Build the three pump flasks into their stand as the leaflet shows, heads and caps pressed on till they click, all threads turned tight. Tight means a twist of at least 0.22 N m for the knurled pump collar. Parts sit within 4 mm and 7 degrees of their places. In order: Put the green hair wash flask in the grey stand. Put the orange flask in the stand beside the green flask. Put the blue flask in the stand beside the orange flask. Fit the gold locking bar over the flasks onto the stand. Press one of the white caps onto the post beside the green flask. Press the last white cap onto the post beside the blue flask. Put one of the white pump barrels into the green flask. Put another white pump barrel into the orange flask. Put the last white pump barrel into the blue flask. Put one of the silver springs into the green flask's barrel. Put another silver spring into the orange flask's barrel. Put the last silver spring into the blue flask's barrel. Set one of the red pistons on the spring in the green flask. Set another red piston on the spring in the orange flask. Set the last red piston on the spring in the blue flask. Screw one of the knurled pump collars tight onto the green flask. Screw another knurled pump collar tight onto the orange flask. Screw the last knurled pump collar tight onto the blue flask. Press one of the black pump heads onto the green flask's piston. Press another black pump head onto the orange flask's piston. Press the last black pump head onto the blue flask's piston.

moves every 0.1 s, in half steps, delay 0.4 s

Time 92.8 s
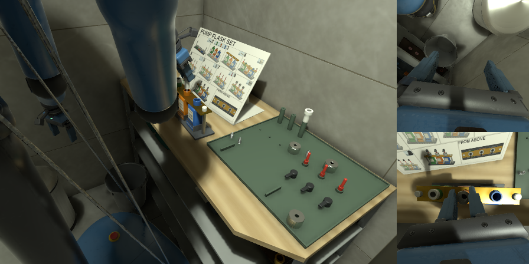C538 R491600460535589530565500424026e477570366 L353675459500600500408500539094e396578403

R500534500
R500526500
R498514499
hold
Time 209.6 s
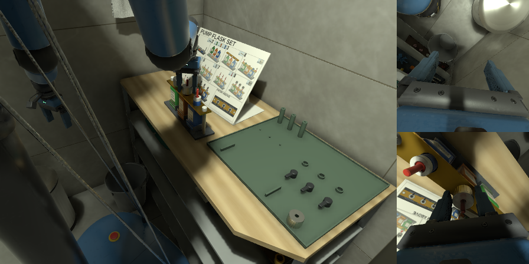C538 R490613459500600500400500493047e484544380 L353656459500600500408500539094e396559403

R500500500500394500500
R500500500500396500500
R500498500500394500500
R500498500500394500500
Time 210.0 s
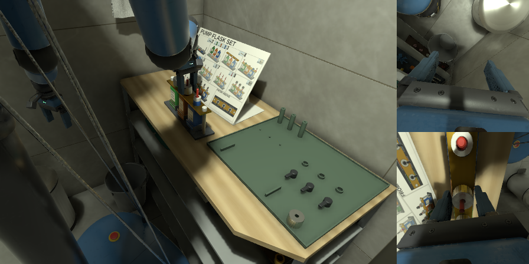C538 R490613459500600500437500422047e484544380 L353656459500600500408500539094e396559403

R500500500500394500500
R500500500500394500500
R501500498502402501500
R501500498502440501500
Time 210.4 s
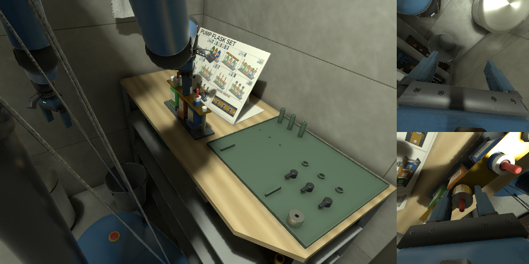C538 R490613459500600500513500401047e484544380 L353656459500600500408500539094e396559403

R500500500500480500500
hold
R500498500500500500482
hold
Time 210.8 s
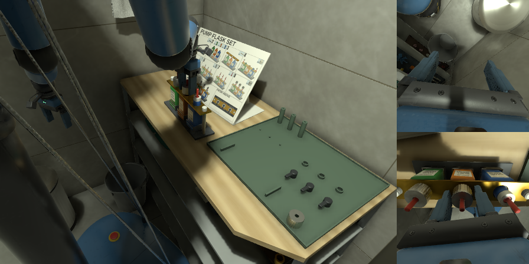C538 R490613459500600500571500430047e484544379 L353656459500600500408500539094e396559403

hold
hold
hold
hold
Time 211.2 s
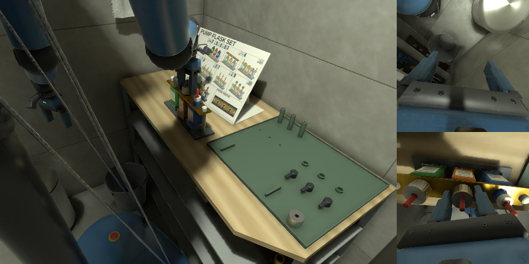C538 R490613459500600500573500431040e484544380 L353656459500600500408500539094e396559403

R501500498500542500500
R501502498500584500500
R500502500500598500500
R500502500500598500500
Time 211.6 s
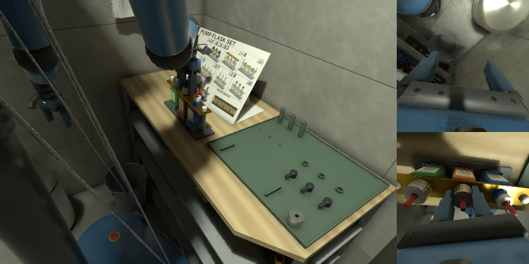C538 R490613459500600500573500431038e484544380 L353656459500600500408500539094e396559403

R501502498500598500500
R501502498500598500500
R501502498500598500500
R501502498498598499500
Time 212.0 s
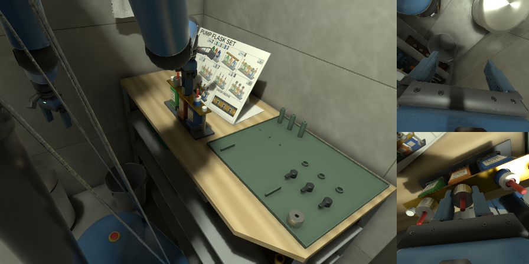C538 R490613459500600500512500401038e484544380 L353656459500600500408500539094e396559403

R501502498498598499500
R501502498500598500500
R501502498500598500500
R501502498498598499500
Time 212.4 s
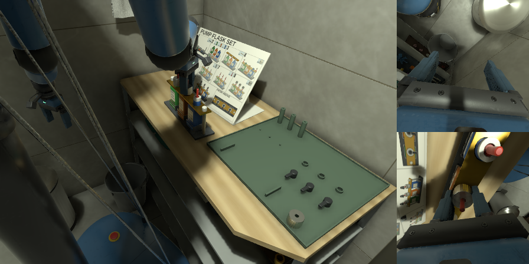C538 R490613459500600500440500420038e484544380 L353656459500600500408500539094e396559403

R501502498498598499500
R501502498500598500500
R501502498500598500500
R501502498498598499500
